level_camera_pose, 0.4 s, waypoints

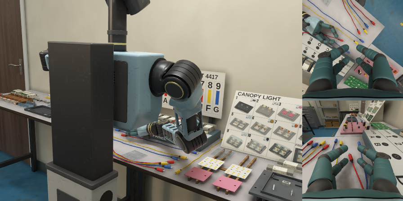R -95 455 1361, -78 22 59, 60 0 80, 21, tips 19 -18 131, 19 19 131, -19 19 131, -19 -19 131. L -201 269 1393, -1 98 -21, -100 0 1, 16, tips 19 16 131, 19 -16 131, -19 -16 131, -19 16 131. Base. Camera 504, 1 22 98, 100 -3 0
R476614590422522559560500580021t500500500i500500500m500500500r500500500 L450567598499598479400500501016t500500500i500500500m500500500r500500500 B500500500

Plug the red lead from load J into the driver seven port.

R474620592420522556558500582021 Lm500499500r500501500
